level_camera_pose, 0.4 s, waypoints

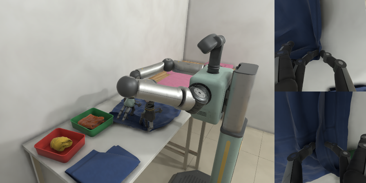R -61 739 1196, -10 99 -13, -56 -17 -81, 23, tips 0 -21 145, 23 103 129, 0 19 147, -23 103 129. L 72 732 1034, -2 100 5, 38 5 -92, 0, tips 0 7 146, 23 -78 145, 0 -10 148, -23 -78 145. Base. Camera 764, 0 41 91, 100 0 0
R485685549490599487444483419023t500500500i500500500m500500500r500500500 L518683509498600505538505408000t500500500i500500500m500500500r500500500 B500500500

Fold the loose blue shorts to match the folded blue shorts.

R484685548490599487444483419009t500508500m500492500 Lt500473484m500540473
